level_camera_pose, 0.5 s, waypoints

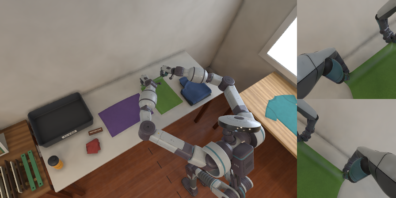R 266 1466 1257, -16 97 18, -65 -24 72, 0, tips 21 46 154, 29 65 155, 5 60 154. L 76 1467 1132, -11 97 21, 42 24 -88, 0, tips 18 -46 154, 25 -68 156, 6 -65 155. Base. Camera 1546, 7 84 54, 100 -8 0
R567867564484597518435476572000t500500500i500500500m500500500 L519867533489597521542524412000t500500500i500500500m500500500 B500500500

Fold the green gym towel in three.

R574864554476593527438464569000t503530488i499479491m501491495 L526864522484593532540536416000t506469488i503522491m501510495
